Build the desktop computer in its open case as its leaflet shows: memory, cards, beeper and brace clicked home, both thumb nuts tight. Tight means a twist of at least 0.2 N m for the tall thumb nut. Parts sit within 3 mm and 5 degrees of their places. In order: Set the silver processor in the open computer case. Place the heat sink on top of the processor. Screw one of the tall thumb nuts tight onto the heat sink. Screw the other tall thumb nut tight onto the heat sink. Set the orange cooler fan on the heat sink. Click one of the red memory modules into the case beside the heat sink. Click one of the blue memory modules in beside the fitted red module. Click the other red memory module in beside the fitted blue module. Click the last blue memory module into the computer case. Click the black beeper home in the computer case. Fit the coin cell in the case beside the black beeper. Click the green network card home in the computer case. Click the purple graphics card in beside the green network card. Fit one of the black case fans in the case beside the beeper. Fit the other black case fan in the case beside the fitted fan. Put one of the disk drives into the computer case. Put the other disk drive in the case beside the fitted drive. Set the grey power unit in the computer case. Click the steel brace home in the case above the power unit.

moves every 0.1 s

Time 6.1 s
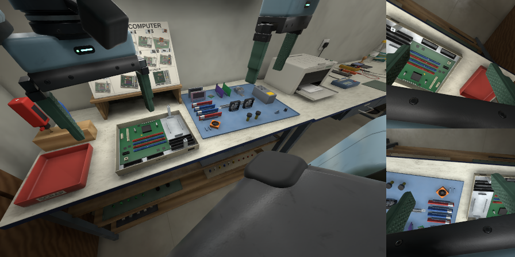C543 R542529324500600500424500435110e611500304 L466539294500600500423500436110e420518243 E461543

hold
R500498500 L500501500
R500494500e500500504 Le499499500
R500490499e500497506 Le498496499
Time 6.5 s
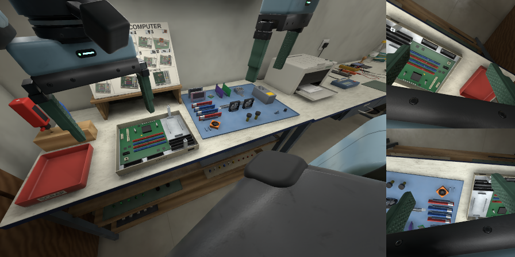C543 R542528324500600500424500435110e611501305 L466540294500600500423500436110e419519243 E461543

R501487500e501491504 Le497494498
R500485500e501487502 Le497493498
R500483500e500485501 Le497492498
R500485500500500500500e500486501 Le497493498
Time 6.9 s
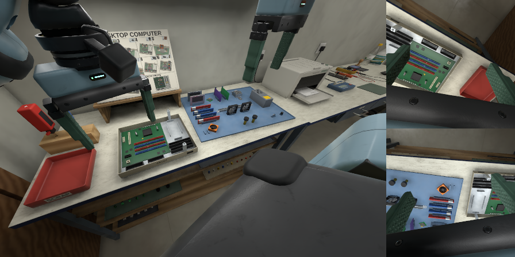C543 R541529325500600500424501435110e610502307 L465546296500600500423500436110e417522244 E461543

R500487500e500488501 L500500500e498494498
R500492500e500492501 L500499500e499495499
R500496501e499496502 L500499500
hold
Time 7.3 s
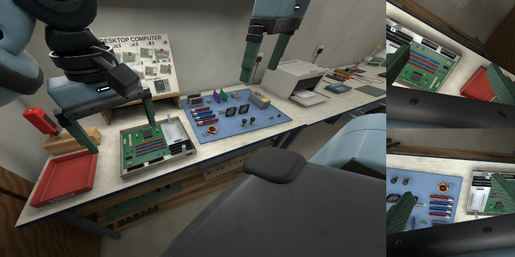C543 R540530327500600500424501435110e609503309 L464551297500600500423500436110e415525244 E461543

R500500500
hold
hold
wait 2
B501497498
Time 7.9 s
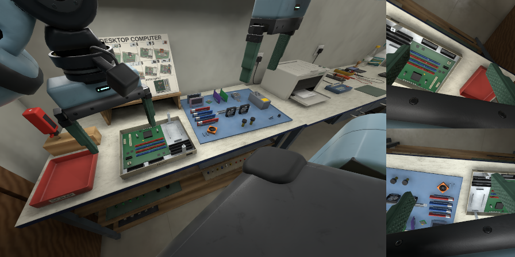C543 R540530327500600500424501435110e609503309 L464551297500600500423500436110e415525244 E461543

B502494496
B503492494
B504490493
B505487491
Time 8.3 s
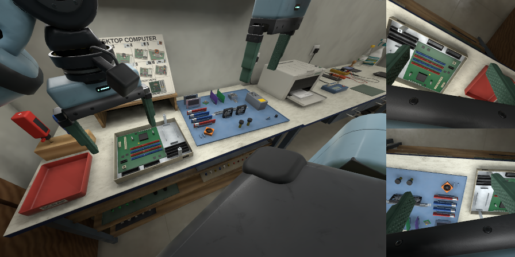C543 R540530327500600500424501435110e608503309 L464551297500600500423500436110e415525243 E461543

B505485489
B506482487
B507480486
B508478485
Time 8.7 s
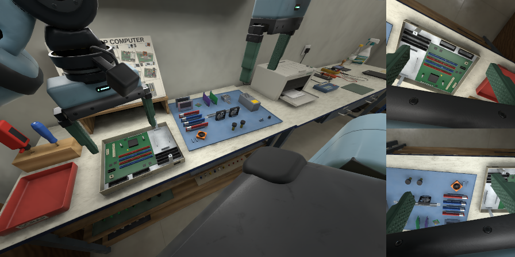C543 R540530327500600500424501435110e608503309 L464551297500600500423500436110e414525243 E461543

B509476483
B509474481
B509472480
B510470479
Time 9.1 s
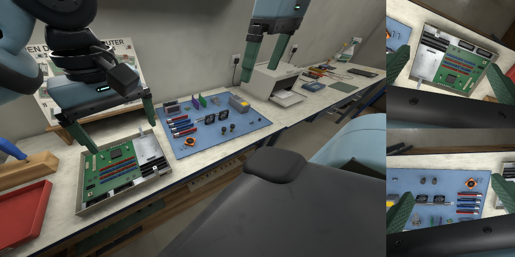C543 R540530327500600500424501435110e607503309 L464551297500600500423500436110e414525242 E461543

B511469478
B512467477
B512466476
B512465475
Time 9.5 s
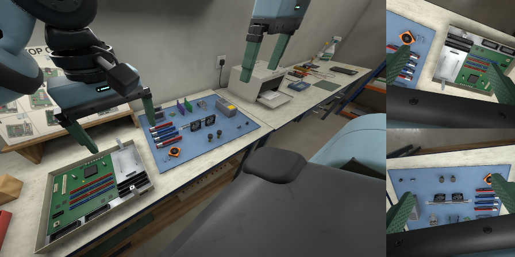C543 R540530327500600500424500435110e607503308 L464551297500600500423500436110e414525241 E461543

B512464475
B513462474
B513461473
B514461472
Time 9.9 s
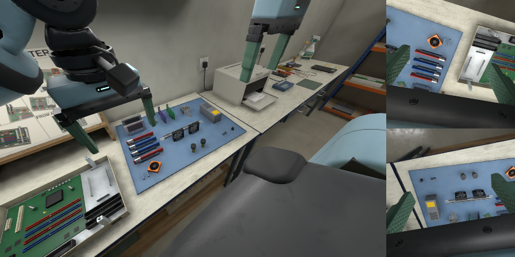C543 R540530327500600501424501435110e609503309 L464551297500600500423500436110e415525244 E461543

B514461472
B513460472
B513460472
B514460472
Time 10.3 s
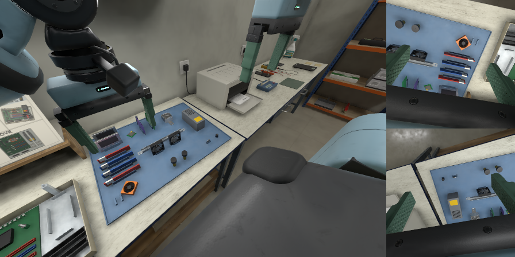C543 R540530327500600500424500435110e607503308 L464551297500600500423500436110e414525241 E461543

B514460472
B513461472
B513462473
B513462473
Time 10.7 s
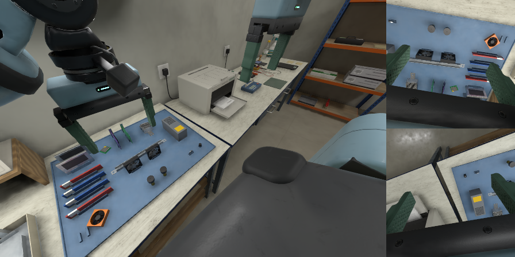C543 R540530327500600500424500435110e607503308 L464551297500600500423500436110e414525241 E461543

B513463474
B512464475
B512465475
B512466476
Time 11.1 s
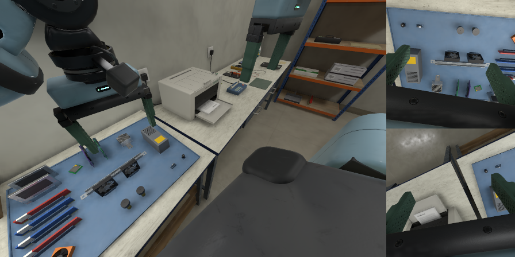C543 R540530327500600500424500435110e609503309 L464551297500600500423500436110e415525244 E461543

B511468477
B511469478
B510471480
B509473481
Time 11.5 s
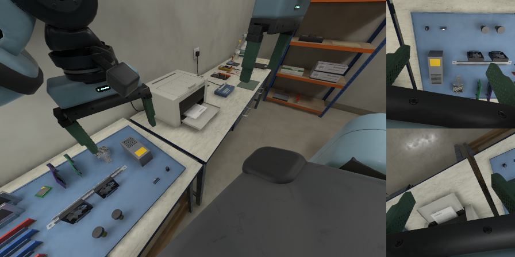C543 R540530327500600500424500435110e607503308 L464551297500600500423500436110e414525242 E461543

B509475482
B509477483
B507479485
B507480487
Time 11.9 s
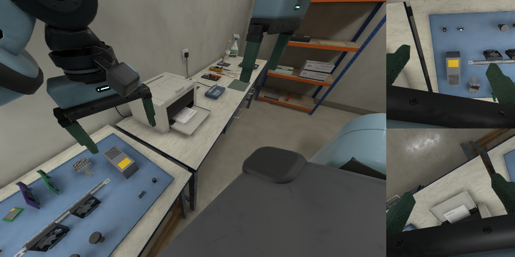C543 R540530327500600500424500435110e608503308 L464551297500600500423500436110e415525243 E461543

B506483488
B505486490
B504488492
B504490493
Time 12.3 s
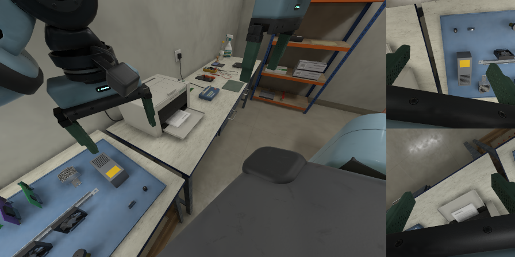C543 R540530327500600500424500435110e608503309 L464551297500600500423500436110e415525244 E461543

B503493495
B502496497
hold
hold
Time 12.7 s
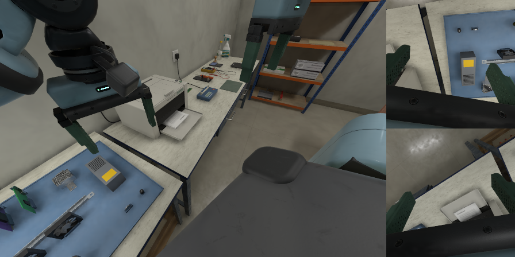C543 R540530327500600500424500435110e609503309 L464551297500600500423500436110e415525244 E461543

hold
hold
hold
E504500
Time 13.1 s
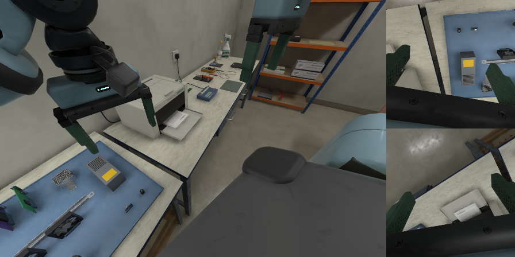C543 R540530327500600500424500435110e609503309 L464551297500600500423500436110e415525244 E461543

E520500
E546499
E577498
E607497
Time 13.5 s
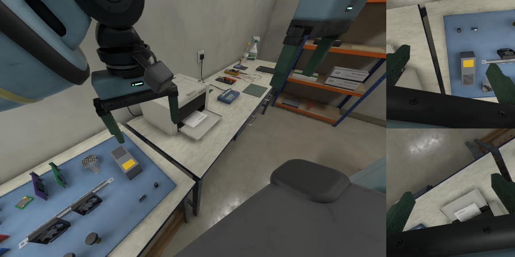C543 R560530316500600500411500453110e624503284 L480551303500600500411500454110e421525262 E473543

E632497
E650497
E658497
E658497
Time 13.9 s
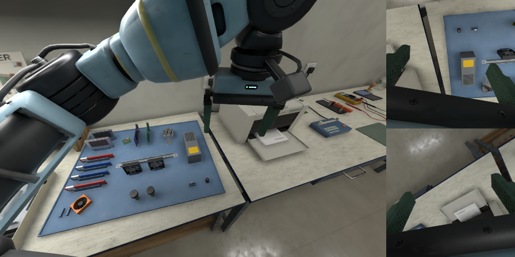C542 R601530262501600500401500517110e632504197 L529552300500600500401500517110e458525304 E510542

E649497
E631497
E606497
E576498
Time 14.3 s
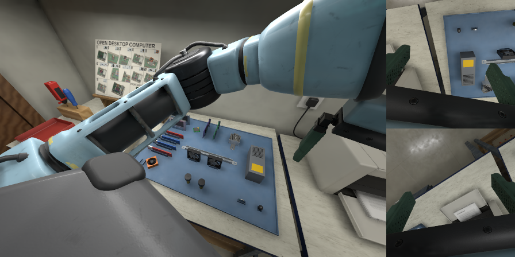C542 R604530203500600500425500567110e596504132 L563552274500600500426500567110e505526315 E543541

E544499
hold
hold
hold
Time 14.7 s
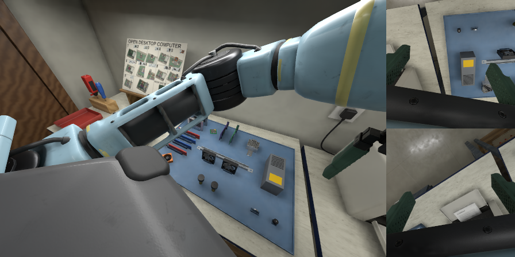C541 R600530192500600500433500574110e585504122 L568552267500600500433500575110e514526314 E549541

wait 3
B500501499
B502505495
B505511491
B505513489
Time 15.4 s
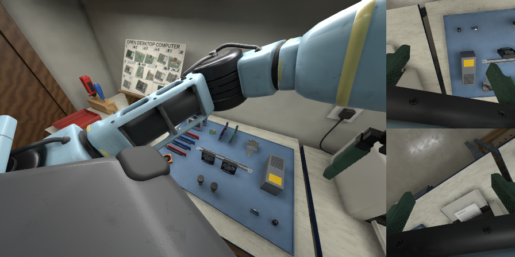C541 R600531192500600500433500574110e585504123 L568552267500600500433500575110e514526314 E549541

B504509492
hold
hold
hold
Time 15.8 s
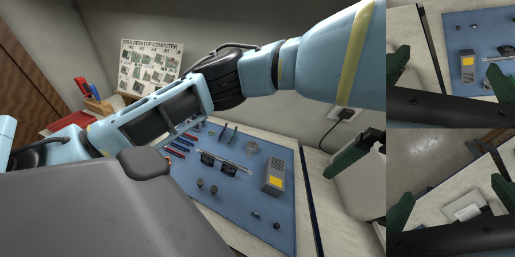C541 R600530192500600500433500574110e585504122 L568552267500600500433500575110e514526314 E549541

hold
hold
hold
hold
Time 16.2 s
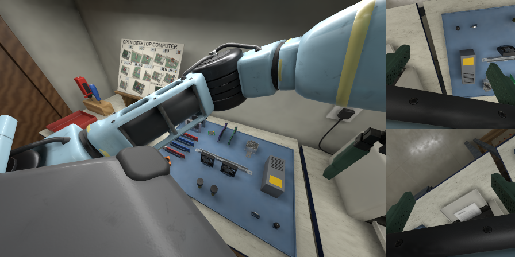C541 R600530192500600500433501574110e585504122 L568552267500600500433500575110e514526313 E549541

L495506513500503500460e490496512
L490511528500505500460e477492525
L486515539500507500460e469488530
L484518543500508500460e465487530
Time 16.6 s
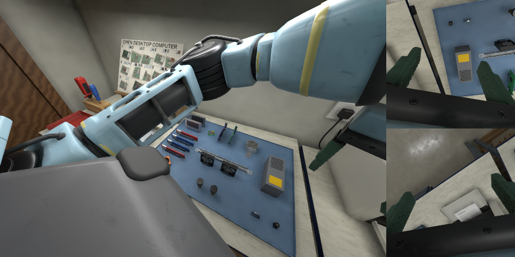C541 R600530192500600500433500574110e585504122 L564556277500600501439500579074e506522322 E549541

L484518544500508500470e464493529
L484518545500508500500e468505527
L484519545500508501500e471514525
L484520545500509501500e471516523
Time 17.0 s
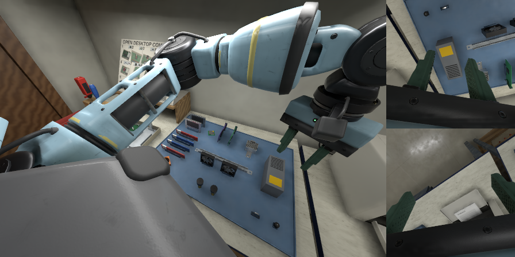C541 R600530192500600500433500574110e585504122 L557564297500600500449500586044e491523334 E549541

L484519545500509500500
L484519545500508500500
L484519545500508500500
L484519545500508500500
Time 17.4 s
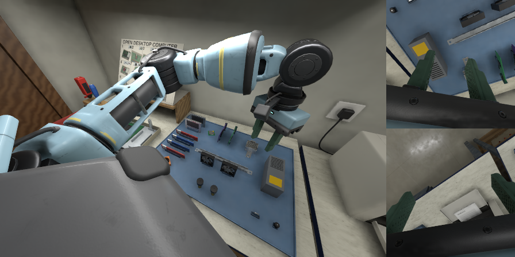C541 R600530192500600500433500574110e585504122 L549573317500600500461500592044e478531343 E549541

L484518544500508500500e473511511
L485518544501508500500e474510509
L485519545501508500500e478509507
L484519545500508500500
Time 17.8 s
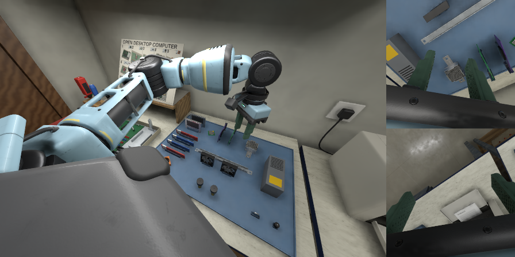C541 R600530192500600500433500574110e585504122 L542582337500600500473500596044e467536347 E549541

L484519545500508500500
L484520545500509500500
L485520544501509500500
L484520544501508500500
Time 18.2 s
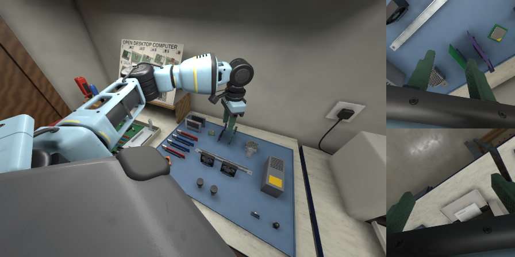C541 R600531192500600500433500574110e585504122 L535590357500600500486500599044e459542349 E549541

L484522543500508500500
L486525541500508500500
L487530539501507500500
L488533534501506500500
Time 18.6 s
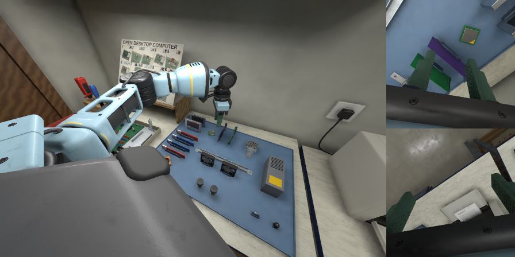C541 R600531192500600500433500574110e585504122 L528602375500600500497500600044e456547349 E549541

L491532524500504500500
L496527512500502500500
L499516504
L500505501
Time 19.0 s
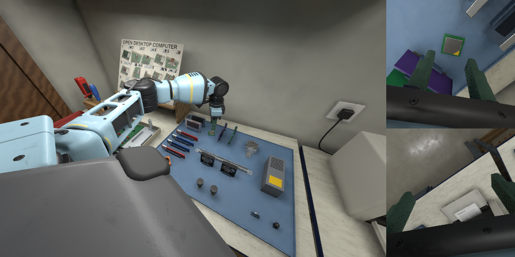C541 R600531192500600500433500574110e585504122 L526613382500600500502500600044e457552349 E549541

hold
hold
L499514501
L499528501
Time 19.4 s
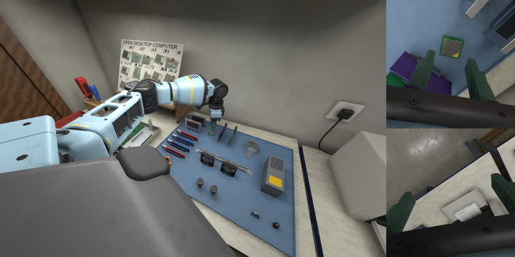C541 R600531192500600500433500574110e585504122 L525617382499600500501500600044e457553349 E549541

L499531500e500510498
L500525500500500499500
L500513500
L500504500
